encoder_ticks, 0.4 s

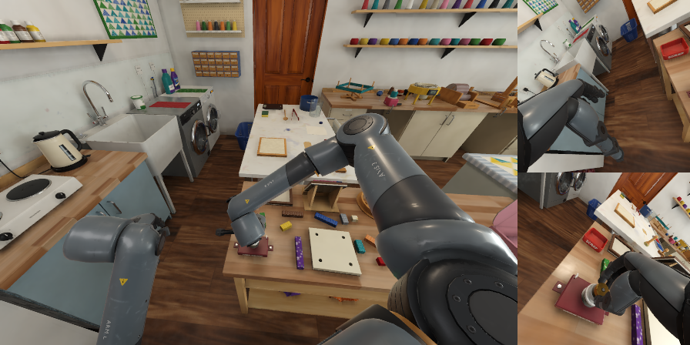R joints 89 52 -110 112 -131 73 -53, 475 -151 91, -1 0 -100, 83 -55 -1, 22, tips 17 27 123, 25 66 124, 6 65 124, -14 42 56. L joints 8 7 -23 131 -7 -101 24, 485 140 225, 0 0 -100, -100 0 0, 96, tips 17 13 122, 29 -106 123, 6 -107 125, -18 -107 121. Torso joints 726. Base. Camera 129 -32 693, 72 -30 -63, -38 -92 0
3060,2643,792,3325,562,2877,1444,22,17,27,123,25,66,124,6,65,124,-14,42,56,2135,2125,1781,3537,1967,893,2323,96,17,13,122,29,-106,123,6,-107,125,-18,-107,121,726,0,0,2048

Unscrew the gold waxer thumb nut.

3152,2792,647,3382,399,2388,988,8,17,26,123,25,65,124,6,64,124,-13,42,56,2144,2123,1785,3539,1969,884,2322,96,17,13,122,29,-106,123,6,-107,125,-18,-107,121,722,0,0,2048
